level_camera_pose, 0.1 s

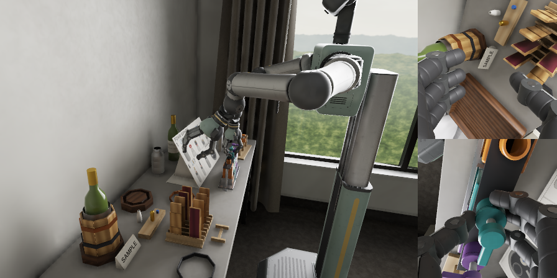R 146 597 1355, 0 100 0, -99 -1 -12, 27, tips 0 -20 144, 23 12 144, 0 25 147, -23 13 144. L -47 401 915, -61 79 -3, 78 61 11, 48, tips 0 34 145, 23 -32 147, 0 -32 147, -23 -32 147. Base. Camera 1533, 1 36 93, 100 -3 0
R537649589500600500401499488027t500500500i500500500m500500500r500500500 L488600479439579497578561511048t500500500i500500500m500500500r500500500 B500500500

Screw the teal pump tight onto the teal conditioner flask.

R537649589499600500406500533014
